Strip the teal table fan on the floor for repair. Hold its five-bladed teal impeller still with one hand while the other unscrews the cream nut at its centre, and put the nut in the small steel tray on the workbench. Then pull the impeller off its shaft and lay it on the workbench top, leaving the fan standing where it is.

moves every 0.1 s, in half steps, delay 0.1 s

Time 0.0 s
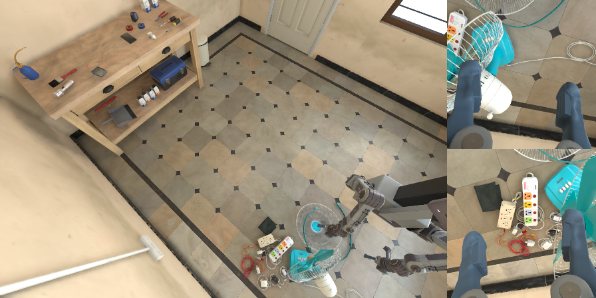C565 R670831250500600500576500436072e686729289 L727818207500600500577500436072e775724224

hold
B499498503
B498492510
B496483521
B493474532
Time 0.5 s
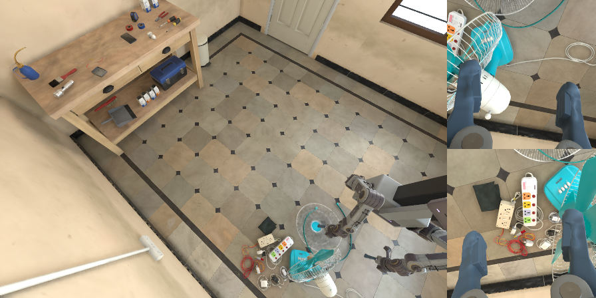C565 R670831250500600500578500437072e686729289 L728818208500600500578500437072e775724225

B491466542
B490458551
B488452559
B487447566
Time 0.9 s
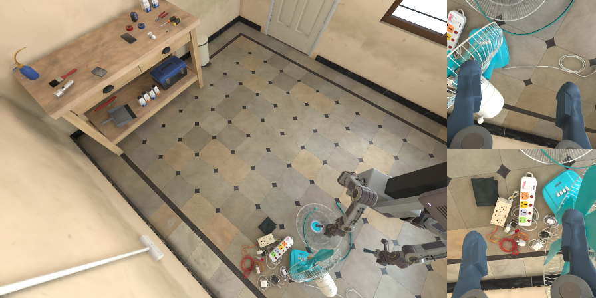C565 R667831251500600500586500448072e678729292 L730818218500600500586500448072e774724239

B487442571
B487439575
B486437578
B486435580
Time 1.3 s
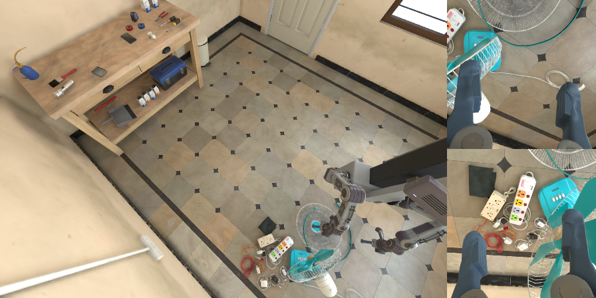C565 R662831252500600500594500465072e664729294 L731818231500600500594500465072e769724262

B486435580
B486437578
B487439575
B488443570
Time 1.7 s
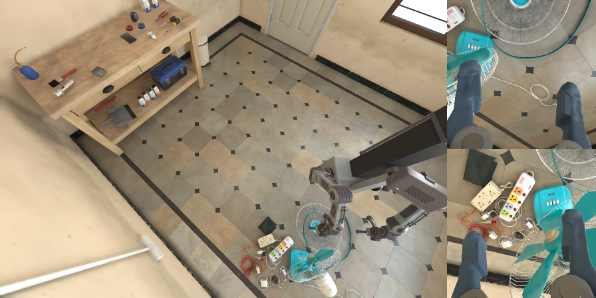C565 R656831252500600500599500489072e648729293 L727818248500600500599500489072e758724287

B488448565
B489454558
B490460550
B492467540
